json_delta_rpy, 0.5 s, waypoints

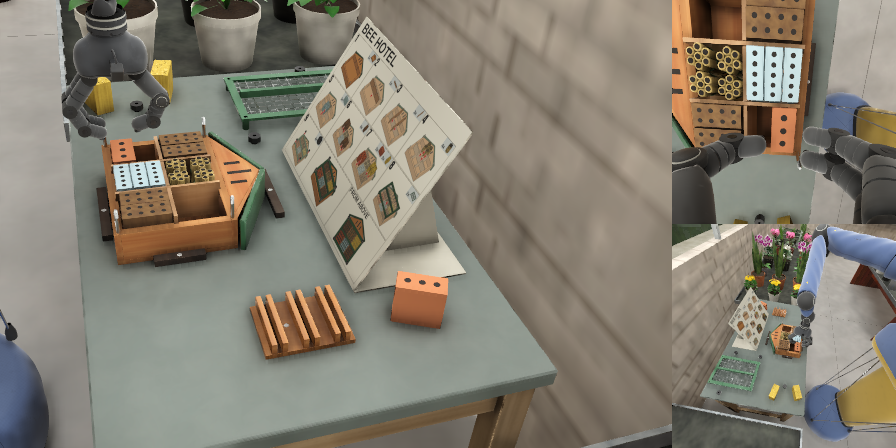R 488 -295 113, 0 0 -100, -99 16 0, 41, tips 0 -32 159, 15 31 160, -15 31 160. Base. Camera 281 -1409 754, 40 69 -60, 89 -45 7

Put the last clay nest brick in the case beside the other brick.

{"arm": {"position": {"x": 26.5, "y": -58.3, "z": 10.0}, "rotation": {"roll": 0.2, "pitch": -0.9, "yaw": 0.0}, "grip": 0.55, "thumb": {"thumb_x": 0.0, "thumb_y": -26.1, "thumb_z": 18.3}, "index": {"index_x": 0.0, "index_y": 26.3, "index_z": 17.8}, "middle": {"middle_x": 0.0, "middle_y": 25.8, "middle_z": 17.8}}, "base": {"forward": -0.1, "left": 0.7, "turn_left": 0.0}}
